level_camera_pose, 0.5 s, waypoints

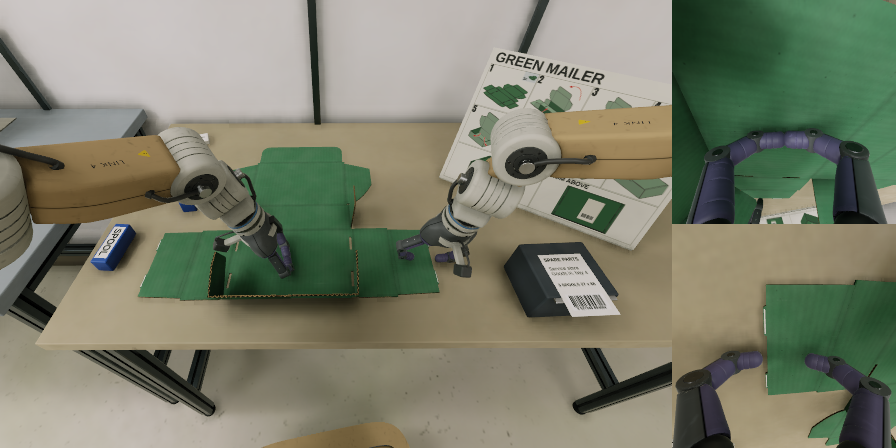R 174 526 361, -16 97 17, -99 -15 -4, 44, tips 0 -31 130, 0 30 130. L -93 536 365, 34 93 11, -25 -2 97, 0, tips 0 7 124, 0 -5 124. Base. Head -10 49. Camera 1333, 0 76 65, 100 0 0
R543632340484597517401485496044t500500500i500500500 L477634341534593511475498597000t500500500i500500500 B500500500 E500500

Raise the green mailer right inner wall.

R544633341485597517401485495044t500499500 L476638340534594511475498597000t500499504i500502503
